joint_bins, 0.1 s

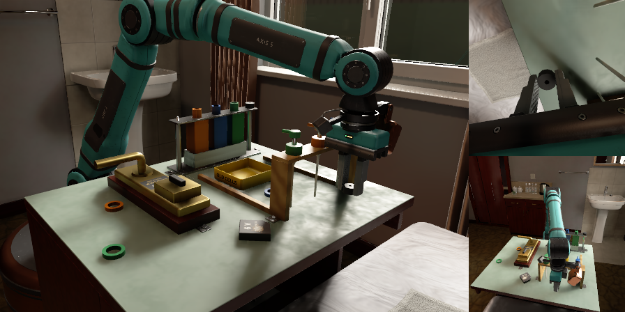R joints -11 25 78 0 77 -74, 885 165 70, 0 0 -100, -100 7 0, 25. Camera 1263 -513 386, -68 65 -33, 69 73 1

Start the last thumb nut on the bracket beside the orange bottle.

128 125 125 128 135 123 1
